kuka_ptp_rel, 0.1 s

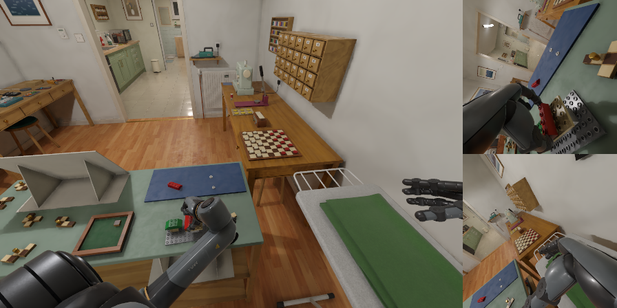R joints 11 70 3 114 -80 56 -122, 505 -164 397, -2 88 -47, 96 -11 -25, 96, tips 17 -13 122, 29 106 123, 6 107 125, -18 107 121. L joints -12 15 -16 114 -39 -99 46, 392 376 78, -31 39 -87, -69 -72 -8, 37, tips 16 -10 124, 27 -82 125, 6 -45 63, -13 -42 57. Torso joints 694. Camera 125 42 683, 69 39 -60, 49 -87 0

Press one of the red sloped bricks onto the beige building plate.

R: PTP_REL {A1 -0.11, A2 -0.01, A3 0.10, A4 0.00, A5 0.05, A6 0.02, A7 -0.08}
L: PTP_REL {A1 -0.08, A2 -0.10, A3 -0.21, A4 0.09, A5 -0.21, A6 -0.12, A7 0.09}
L: GRIP(22.0)
